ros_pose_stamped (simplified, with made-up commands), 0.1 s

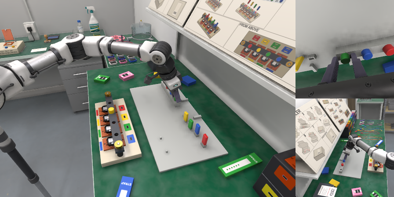R 898 -4 51, 35 0 -94, 1 100 1, 31. Base. Camera 601 -566 506, 23 77 -59, 95 -30 -2
pose: {position: {x: 0.8982, y: -0.0038, z: 0.0511}, orientation: {x: 0.005, y: 0.984, z: 0.003, w: 0.176}}
gripper: {position: 0.0312}
base: {forward: 0.0000, left: 0.0000, turn_left: 0.000}

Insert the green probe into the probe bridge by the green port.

pose: {position: {x: 0.8981, y: -0.0037, z: 0.0513}, orientation: {x: 0.004, y: 0.984, z: 0.003, w: 0.177}}
gripper: {position: 0.0162}
